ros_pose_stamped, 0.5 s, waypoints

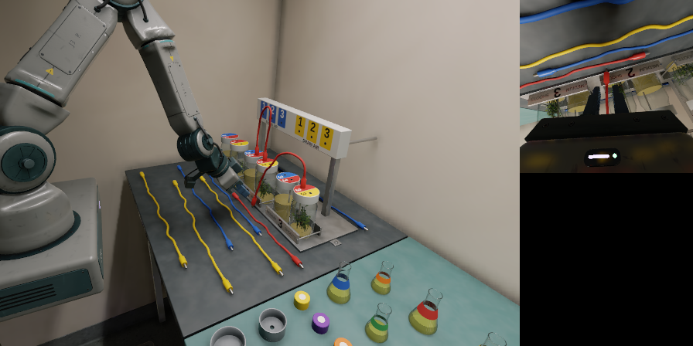R 548 70 81, 65 12 -75, 1 98 17, 21. Base. Camera 231 -598 495, 44 79 -43, 89 -46 6
pose: {position: {x: 0.5481, y: 0.0704, z: 0.0808}, orientation: {x: 0.035, y: 0.935, z: 0.079, w: 0.343}}
gripper: {position: 0.0210}
base: {forward: 0.0000, left: 0.0000, turn_left: 0.000}

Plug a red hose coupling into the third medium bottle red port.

pose: {position: {x: 0.5845, y: 0.0786, z: 0.0338}, orientation: {x: 0.044, y: 0.932, z: 0.103, w: 0.345}}
gripper: {position: 0.0260}
base: {forward: 0.0001, left: 0.0000, turn_left: 0.000}
